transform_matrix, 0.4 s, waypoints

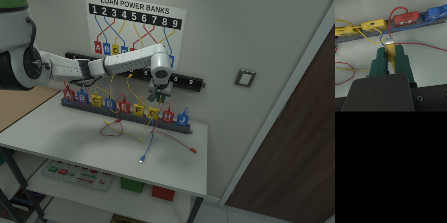R 784 -247 1090, 45 1 -90, 1 -100 -1, 15. Base. Camera 53 -379 1549, 81 10 -58, 21 -97 13
matrix: 0.895 0.010 0.445 0.784 0.004 -1.000 0.014 -0.247 0.445 -0.011 -0.895 1.090; gripper: 0.015
base: 0.000 0.000 0.000

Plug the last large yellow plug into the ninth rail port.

matrix: 0.897 0.010 0.443 0.849 0.010 -1.000 0.004 -0.337 0.443 0.000 -0.897 1.107; gripper: 0.000
